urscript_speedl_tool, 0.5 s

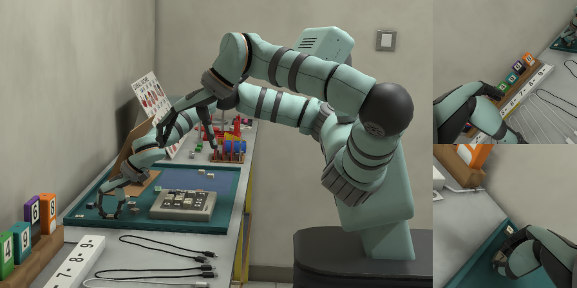R -255 592 1781, 0 100 0, -100 0 6, 16, tips 13 26 104, 18 55 105, 4 55 105. L -46 300 1353, 0 100 0, 100 0 -8, 81, tips 13 10 103, 18 -89 104, 3 -90 105. Base. Camera 616, 1 22 98, 100 -3 0

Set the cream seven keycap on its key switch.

speedl(in_tool([-0.016, -0.035, -0.098, 0.00, 0.00, 0.00]), a=5) # right
rq_move(252) # right
set_thumb([0.000, 0.000, 0.000]) # right
set_index([0.000, 0.000, 0.000]) # right
set_middle([0.000, 0.000, 0.000]) # right
speedl(in_tool([0.000, 0.000, 0.000, 0.00, 0.00, 0.00]), a=5) # left
rq_move(0) # left
set_thumb([0.000, 0.000, 0.000]) # left
set_index([0.000, 0.000, 0.000]) # left
set_middle([0.000, 0.000, 0.000]) # left
set_base([0.000, 0.000, 0.000])
